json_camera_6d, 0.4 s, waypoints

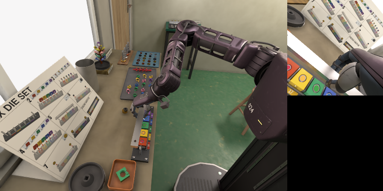R -14 85 645, -4 78 63, -99 -11 8, 20, tips 13 22 104, 19 55 105, 6 55 105, -9 34 48, -18 34 43. Camera 568, 3 -78 -63
{"arm": {"position": [-0.014, 0.085, 0.645], "rotation": [-0.132, 0.619, -0.774, -0.991, -0.110, 0.080], "gripper": 0.020, "thumb": [0.013, 0.022, 0.104], "index": [0.019, 0.055, 0.105], "middle": [0.006, 0.055, 0.105], "ring": [-0.009, 0.034, 0.048], "little": [-0.018, 0.034, 0.043]}}

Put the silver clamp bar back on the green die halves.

{"arm": {"position": [0.003, 0.093, 0.648], "rotation": [-0.132, 0.620, -0.773, -0.991, -0.105, 0.085], "gripper": 0.006, "thumb": [0.015, 0.047, 0.095], "index": [0.018, 0.043, 0.101], "middle": [0.005, 0.043, 0.101], "ring": [-0.009, 0.035, 0.047], "little": [-0.018, 0.035, 0.043]}}
